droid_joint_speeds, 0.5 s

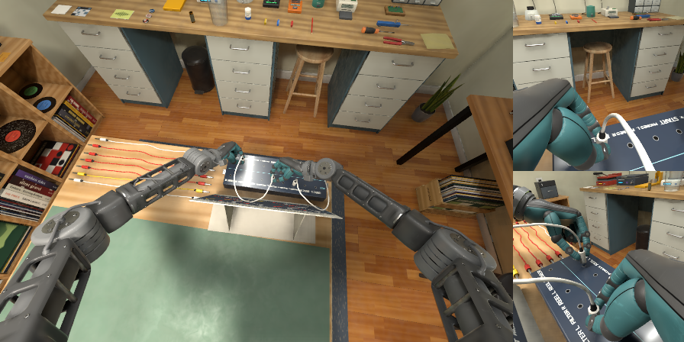R joints 41 35 -69 72 106 -31 -14, 545 -70 84, -27 56 -78, 89 46 2, 1, tips 16 36 124, 16 58 124, 6 45 63, -10 43 56. L joints 52 29 -82 66 71 -18 36, 624 59 84, -7 -54 -84, -99 15 -2, 1, tips 16 -37 123, 16 -60 125, 7 -45 63, -10 -43 56. Torso joints 518. Base. Head 0 65. Camera 221 0 840, 42 0 -91, 0 -100 0

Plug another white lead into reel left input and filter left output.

[-0.06, -0.04, 0.04, -0.08, 0.04, 0.00, -0.11, 1.00, 0.004, 0.026, -0.018, 0.006, -0.022, -0.018, 0.000, 0.000, 0.000, 0.000, 0.000, 0.000, 0.00, -0.04, -0.08, -0.09, 0.13, 0.09, -0.11, 1.00, 0.003, -0.026, -0.017, 0.006, 0.023, -0.017, 0.000, 0.000, 0.000, 0.000, 0.000, 0.000, -0.003, 0.000, 0.000, 0.000, 0.00, 0.00]
